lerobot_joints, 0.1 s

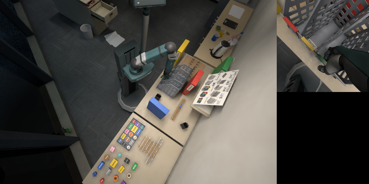R joints -58 48 127 5 35, 204 295 867, -55 -24 -80, 73 32 -60, 16, tips 16 43 123, 23 73 98, 4 75 104. Torso joints 768. Base. Camera 616 -417 2286, -28 24 -93, 59 81 3
{"j1.pos": -58.4, "j2.pos": 47.7, "j3.pos": 127.0, "j4.pos": 5.3, "j5.pos": 34.6, "grip.pos": 16, "thumb_x.pos": 16.0, "thumb_y.pos": 43.1, "thumb_z.pos": 123.3, "index_x.pos": 23.3, "index_y.pos": 72.8, "index_z.pos": 98.3, "middle_x.pos": 4.4, "middle_y.pos": 74.7, "middle_z.pos": 104.4, "t1.pos": 767.6, "forward.pos": 0.0, "left.pos": 0.0, "turn_left.pos": 0.0}

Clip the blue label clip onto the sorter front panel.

{"j1.pos": -58.3, "j2.pos": 47.0, "j3.pos": 127.1, "j4.pos": 5.8, "j5.pos": 34.5, "grip.pos": 16, "thumb_x.pos": 15.9, "thumb_y.pos": 43.5, "thumb_z.pos": 123.2, "index_x.pos": 23.3, "index_y.pos": 73.4, "index_z.pos": 98.3, "middle_x.pos": 4.4, "middle_y.pos": 75.3, "middle_z.pos": 104.3, "t1.pos": 767.6, "forward.pos": 0.1, "left.pos": 0.0, "turn_left.pos": 0.0}
